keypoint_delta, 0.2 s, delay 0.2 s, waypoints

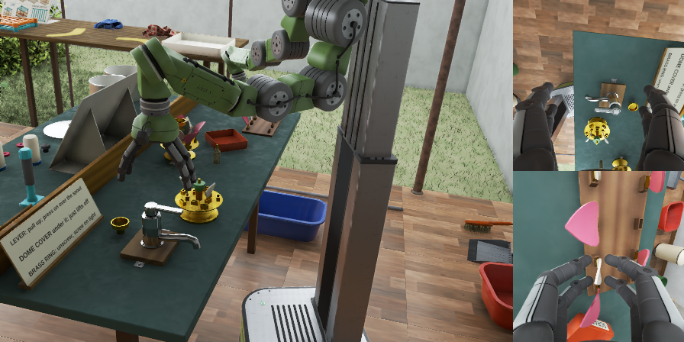R 17 734 2099, 34 94 -8, 91 -35 -21, 18, tips 18 -17 146, 18 17 146, -18 16 147, -18 -17 147. L -185 502 982, 0 100 0, -99 0 17, 126, tips 18 74 147, 18 -74 147, -18 -74 147, -18 74 147. Base. Camera 796, 3 43 90, 100 -6 0

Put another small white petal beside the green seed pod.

R501500500503497498495501500t500500500i500500500m500501500r500499500 L500500500500499502500500498 B500500500
